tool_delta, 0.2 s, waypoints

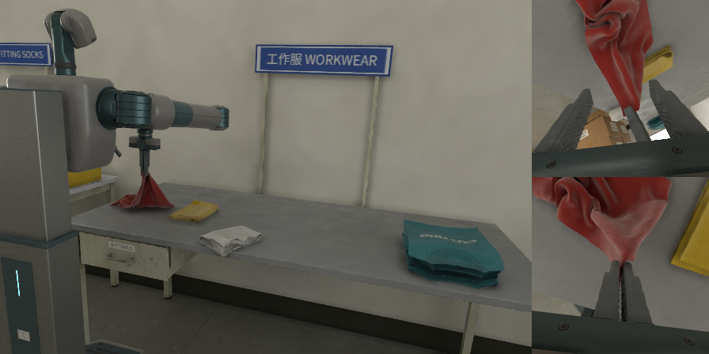R -541 373 1632, -5 100 3, 99 5 -14, 4. L -736 327 1738, 68 71 -20, 54 -30 79, 79. Base. Camera 1375, 1 22 98, 100 -5 0

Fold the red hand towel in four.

R501498451497498481499 L500500500 B500500500
